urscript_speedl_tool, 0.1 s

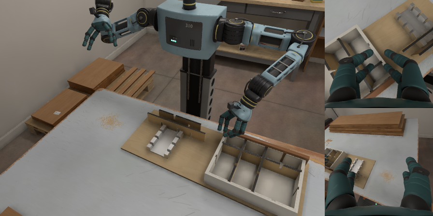R -301 472 979, -3 56 -83, -97 17 15, 112, tips 19 -66 131, 19 66 131, -19 66 131, -19 -66 131. L 220 721 655, -52 82 -25, -40 2 91, 22, tips 19 19 131, 19 -19 131, -19 -19 131, -19 19 131. Base. Camera 871, -3 66 75, 100 5 0

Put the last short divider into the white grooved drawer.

speedl(in_tool([0.000, 0.000, 0.000, 0.00, 0.00, 0.00]), a=5) # right
rq_move(0) # right
set_thumb([0.000, 0.000, 0.000]) # right
set_index([0.000, 0.000, 0.000]) # right
set_middle([0.000, 0.000, 0.000]) # right
set_ring([0.000, 0.000, 0.000]) # right
speedl(in_tool([0.076, 0.163, 0.052, -0.45, -0.10, 0.58]), a=5) # left
rq_move(203) # left
set_thumb([0.000, 0.000, 0.000]) # left
set_index([0.000, 0.000, 0.000]) # left
set_middle([0.000, 0.000, 0.000]) # left
set_ring([0.000, 0.000, 0.000]) # left
set_base([0.000, 0.000, 0.00])
